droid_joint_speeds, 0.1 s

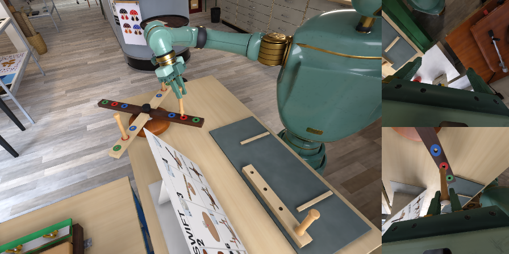R joints 104 97 -74 98 -115 132 55, 367 -504 203, 3 34 -94, -100 9 0, 20. L joints 147 65 -108 112 164 -131 95, 421 326 278, 0 0 -100, 0 100 0, 110. Torso joints 241. Base. Camera 909 -167 625, -63 -36 -69, -45 89 -5

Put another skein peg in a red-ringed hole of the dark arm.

[0.00, 0.07, -0.01, 0.08, 0.04, -0.04, 0.03, 1.00, 0.01, 0.00, 0.00, 0.01, 0.01, 0.00, 0.01, 0.00, 0.000, 0.000, 0.000, 0.00]
